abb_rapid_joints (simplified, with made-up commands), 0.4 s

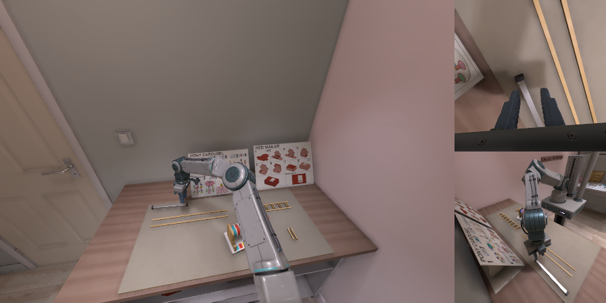R joints 2 67 55 64 -46 72 -25, 655 267 80, -6 8 -99, -94 33 9, 28. Torso joints 543. Base. Camera 13 134 739, 85 -16 -50, -18 -98 0
MoveAbsJ [2.4,66.6,54.9,63.6,-45.7,71.9,-24.8], v10, fine, tool0;
g_MoveTo 27.7;
Set_torso [542.5];
Set_base [0.0,0.0,0.0];

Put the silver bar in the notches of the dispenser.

MoveAbsJ [-4.2,68.9,53.7,56.9,-51.1,74.8,-36.9], v80, fine, tool0;
